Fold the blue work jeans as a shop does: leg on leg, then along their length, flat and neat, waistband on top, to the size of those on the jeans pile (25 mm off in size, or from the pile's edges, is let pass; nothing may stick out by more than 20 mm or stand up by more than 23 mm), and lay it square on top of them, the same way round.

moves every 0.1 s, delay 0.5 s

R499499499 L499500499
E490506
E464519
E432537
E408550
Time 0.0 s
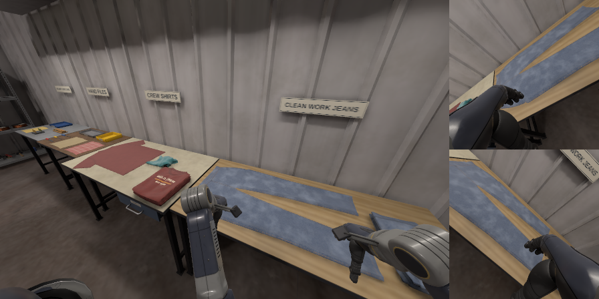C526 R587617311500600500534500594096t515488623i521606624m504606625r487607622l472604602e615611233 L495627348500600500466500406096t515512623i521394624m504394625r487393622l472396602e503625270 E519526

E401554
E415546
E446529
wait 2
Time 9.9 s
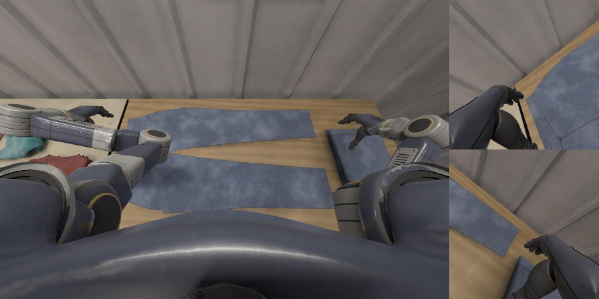C566 R625633324500600500500500600096t515488623i521606624m504606625r487607622l472604602e596615236 L380629330500600500500500400096t515512623i521394624m504394625r487393622l472396602e444608298 E500566

L497496503501499501500
L495493505501498502500e497502498
L493490507501498503500e494503497
L491488509502498503500e492502497
L490485512503498504500e491501497
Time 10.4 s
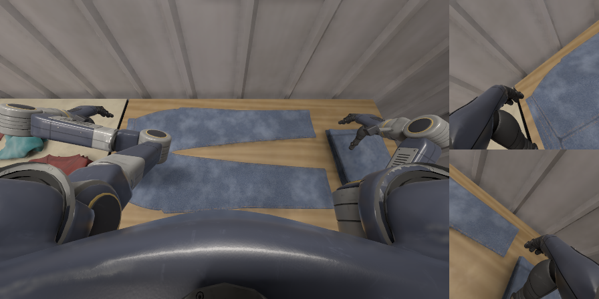C566 R625633324500600500501500600096t515488623i521606624m504606625r487607622l472604602e596615236 L380628330500600500500500400096t515512623i521394624m504394625r487393622l472396602e444607298 E500566

L490482513503497504500e490501497
L490481515503496505500e489502497
L491480517503496505500e488502496
L492478518504497505500e486502495
L493478519505497505500e485502494
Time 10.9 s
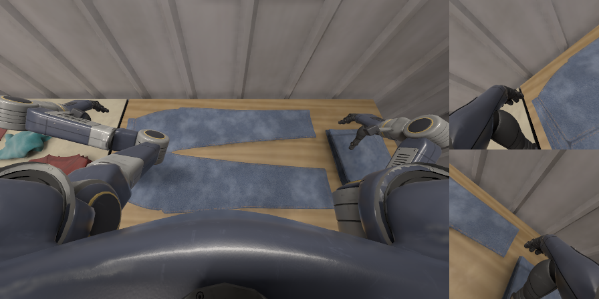C566 R625633324500600500500500600096t515488623i521606624m504606625r487607622l472604602e596615236 L376623334495600502503502400096t515512623i521394624m504394625r487393622l472396602e441608297 E500566

L495479521505497504500e484502493
L497480522504497504500e483502492
L500482522504497504500e483502491
L503485522504497503500e483502490
L505488522504498502500e482502489
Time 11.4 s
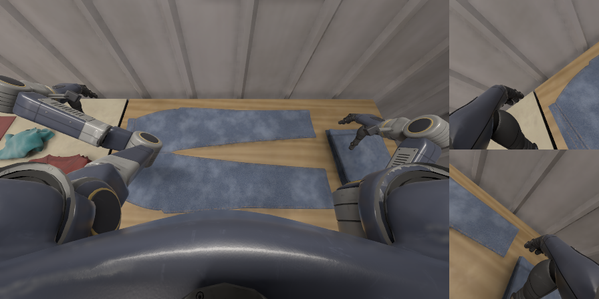C566 R625633324500600500501500600096t515488623i521606624m504606625r487607622l472604602e596615236 L371612344485599508509509401096t515512623i521394624m504394625r487393622l472396602e433609295 E500566

L507493521504498502500e482502488
L510498520e482502487
L512503519502499500500e482501487
L512508517502498498500e483500486
L513513515501498497500e483500486
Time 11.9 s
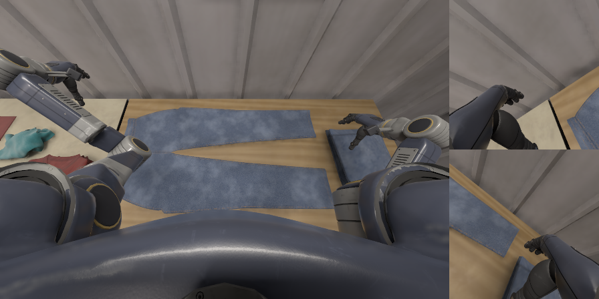C566 R625633324500600500501500600096t515488623i521606624m504606625r487607622l472604602e596615236 L371602358478597513514516402096t515512623i521394624m504394625r487393622l472396602e423610290 E500566

L514518512500499497500e484500486
L514521509499499497500e485499485
L513525506499498496500e486499485
L512528504498498495500e487499486
L512530501497498495500e488499487
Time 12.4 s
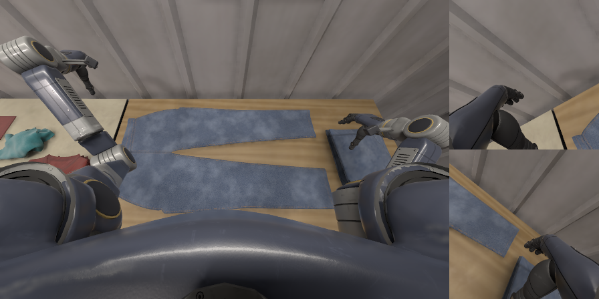C566 R625633324500600500500500600096t515488623i521606624m504606625r487607622l472604602e596615236 L377604369478596516517520403096t515512623i521394624m504394625r487393622l472396602e413610282 E500566

L511531498497497495500e489498487
L510531496497497495500e490499487
L509530494497497495500e491499488
L508529493497497495500e492498489
L506526492497497495500e493498490
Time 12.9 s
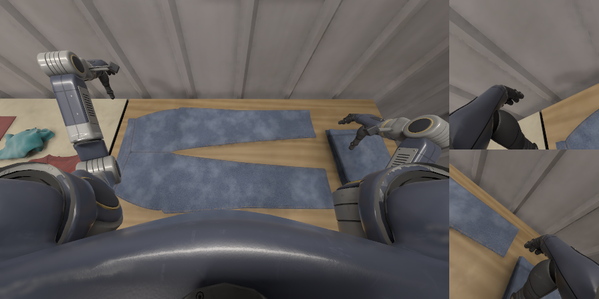C566 R625633324500600500501500600096t515488623i521606624m504606625r487607622l472604602e596615236 L384618373485598511522515404096t515512623i521394624m504394625r487393622l472396602e405609274 E500566

L505524491498497495500e494499492
L504521492498497496500e495499493
L504517493498498497500e496498495
L503513494498498498500e497498497
L502509495e498499498
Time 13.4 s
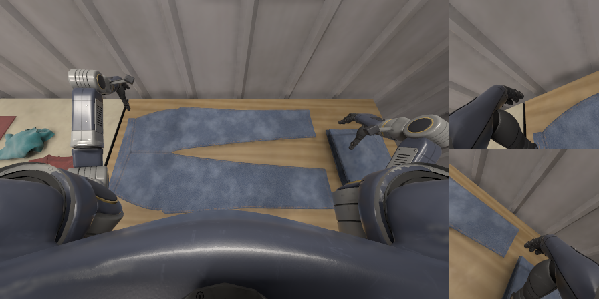C566 R625633324500600500501500600096t515488623i521606624m504606625r487607622l472604602e596615236 L390637370495600504529505405096t515512623i521394624m504394625r487393622l472396602e401609268 E500566

L501504496499499499500
hold
L500500499
hold
hold
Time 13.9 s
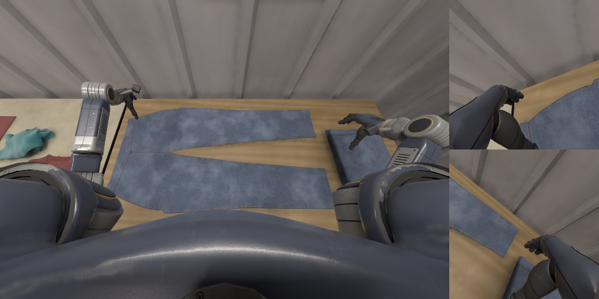C566 R625633324500600500501500600096t515488623i521606624m504606625r487607622l472604602e596615236 L392645367499600500534501406096t515512623i521394624m504394625r487393622l472396602e399608264 E500566

R498501506t500503501i500497501m500497500r500497500l500498501 L500501500t500497501i500503501m500503500r500503500l500502501
R495503513500501500500t500511501i500489501m500488500r500488500l500491504 L500503500t500489501i500511501m500512500r500512500l500509504
R493505521500502500500t500512501i500489501m500488500r500488500 L499505501t500488501i500511501m500512500r500512500
R492507527500502500500t500512500i500489500m500488500r500489500 L499506501t500488500i500511500m500512500r500512500
R490509532500502500500t500508500i500494500m500494500l501496502 L499508502t500492500m500506500r500506500l501504502
R489511535501503500500t500508501i500496500r500494500l501494503 L499509502t500492501i500504500r500506500l501507503
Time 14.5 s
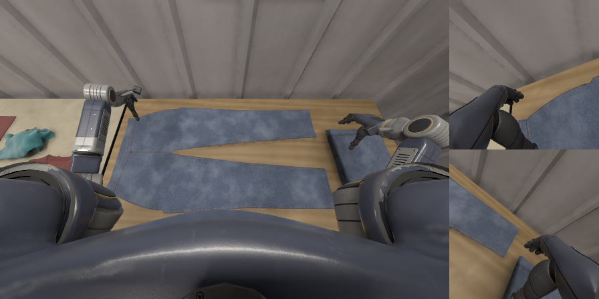C566 R625633324500600500501500600096t515488623i521606624m504606625r487607622l472604602e596615237 L393646367500600500534500406096t515512623i521394624m504394625r487393622l472396602e399608265 E500566

R489513535t500504500m500497500r500497500l500493503 L499509502t500496500m500503500r500503500l500507503
R489514535501502500500i500496500m500495500r500496500e505494522 L499510502i500504500m500505500r500504500
R490515534501503499500t500509500i500495500m500497500 L499511502t500491499i500505500m500503500
R491517533t500500499i500498500m500498500 L499512503t500500499i500502500m500502500
R492520533501502500500t500507500i500496500m500497500 L499512503501501500500t500492500i500504500m500503500
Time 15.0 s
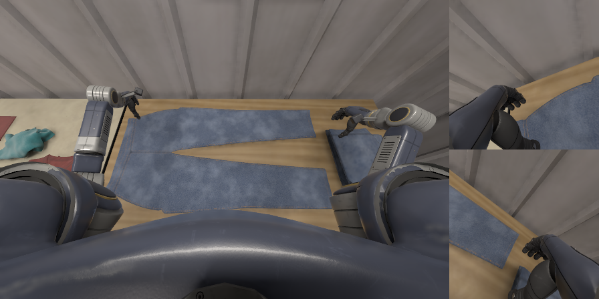C566 R620638339500600499504501600070t515505625i521590626m504590625r488591622l472594607e599614246 L392650368500600500534500406071t515495625i521410626m504410625r488409622l472406607e400609265 E500566

R493522532500503500500t500496500i500501500m500499500 L499512503t500504500i500499500m500501500
R493524529i500501500 L499513503i500499500
R493525527501502500500 L498512504
R495526524 L498511503
R496524520501501499500 L499510502
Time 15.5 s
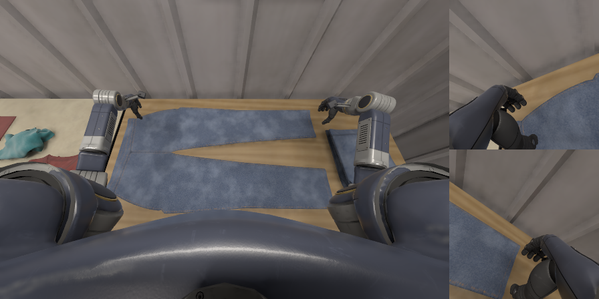C566 R615647359500600500508500600060t515511624i521585626m504586625r488586622l472588610e600611260 L392657370500600500534500406060t515489624i521415626m504414625r488414622l472412610e401610266 E500566

R498519514 L499508501
R499514508501501500500 L499505501
R500507503 L500502500
hold
hold
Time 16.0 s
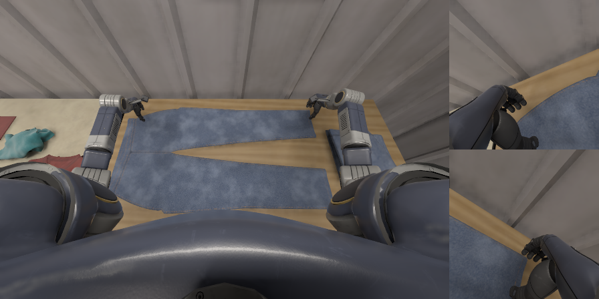C566 R611661374500600499512501599062t515508625i521586626m504585625r488586622l472588610e597608273 L391664372500600500533500406062t515491624i521414626m504415625r488414622l472412610e403610268 E500566

L500500499
hold
hold
R500501498 L501500498
R500502497 L501502496
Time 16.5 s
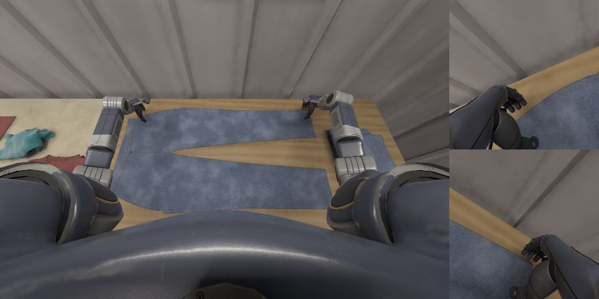C566 R611666378500600500513500599062t515508625i521586626m504585625r488586622l472588610e596607276 L391666373500600500533500406062t515491624i521414626m504415625r488414622l472412610e403610269 E500566

R500503497 L501503496e498499499
R500503497 L501503497
R499504497 L500503497
R500504498 L500504497
R500504498 L501505497
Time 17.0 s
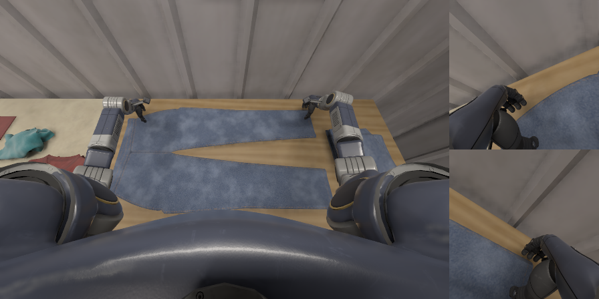C566 R611667378500600500513500599062t515508625i521586626m504585625r488586622l472588610e596608275 L391667372500600500533500406062t515491624i521414626m504415625r488414622l472412610e403610268 E500566

R499503499e502498501 L501505497499499501500
R499504499e501498501 L500504498
R501504499e499499502 L500504499500500500500
R500504498e498499502 L500504499
R500504499 L501504499
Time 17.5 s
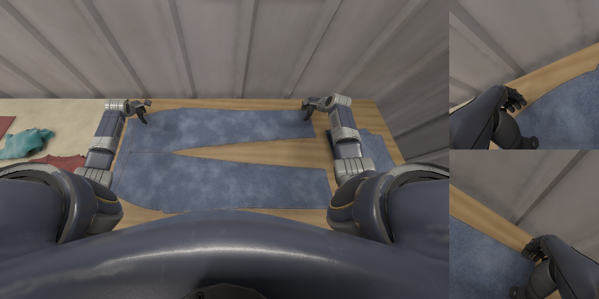C566 R611669377500600500513500599062t515508625i521586626m504585625r488586622l472588610e595608275 L391669371500600500533500406062t515491624i521414626m504415625r488414622l472412610e403611268 E500566

R499504499 L501504499
R500504499 L500505499
R500504499 L500504499
R500504499 L500504499
R500504499 L500504499
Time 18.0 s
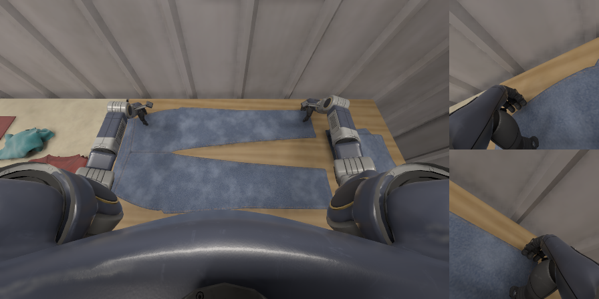C566 R611672377500600500513500599062t515508625i521586626m504585625r488586622l472588610e595608275 L391672371500600500534500406062t515491624i521414626m504415625r488414622l472412610e404611268 E500566

R500504499 L500504499
R499504499 L500504499
R499504498 L500504499
R500499499 L500499499
Rm500501500 Lm500499500
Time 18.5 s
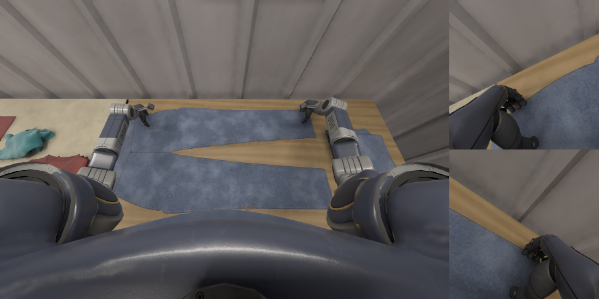C566 R611675377500600500512500599062t515508625i521586626m504585625r488586622l472588610e594608276 L392675371500600500534500406062t515491624i521414626m504415625r488414622l472412610e405612268 E500566

hold
hold
hold
hold
R499500498 L500500499t500500501
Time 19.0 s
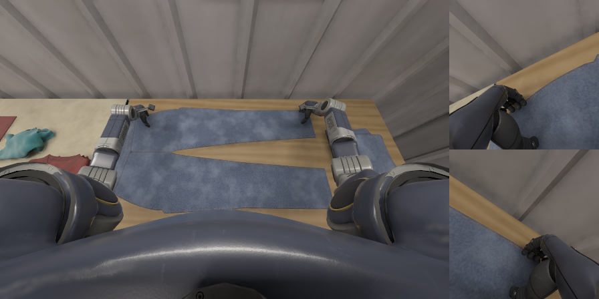C566 R611675378500600500513500599062t515508625i521586626m504585625r488586622l472588610e594608277 L391675371500600500534500406062t515491624i521414626m504415625r488414622l472412610e405612269 E500566

R499501498 L500501499
L500502498
R500502499m500500501 L500503498t500501500r500502500l500501500
Rt500500499 Lt500497500i500502500m500501500r500505500l500505500
L500504499t500492499i500504500m500503500
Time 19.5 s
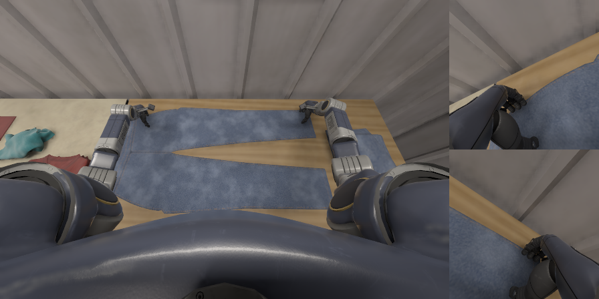C566 R611675377500600500513500599063t515508625i521586626m504586625r488586622l472588610e594608276 L391675371500600500534500406063t515492624i521414626m504414625r488414622l472412610e405612269 E500566

Lt500490499i500505500
R499503499 Lt500491500m500503500r500502500l500502500
L500503499t500494500i500503500m500503500r500504500l500503500
Lt500496500r500504500l500504500
Rt500500501m500501500 Lm500502500r500504500
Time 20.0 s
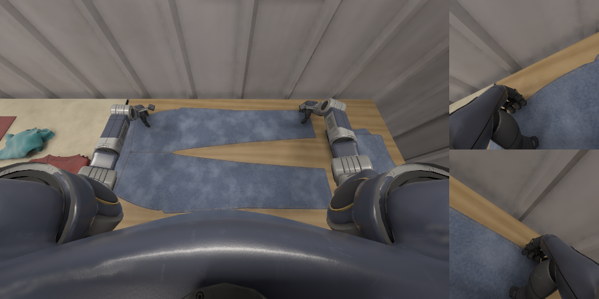C566 R611675378500600500513500599063t515508624i521586626m504585625r488586622l472588610e594608277 L391676371500600500534500406059t515490625i521416626m504416625r488419622l472417610e405611270 E500566

R500503498 Lt500497500l500502500
Rt500501501 Lt500498500
hold
hold
Rt500504500i500496500m500495500r500495500l501496500 Lt500492500i500503500m500502500
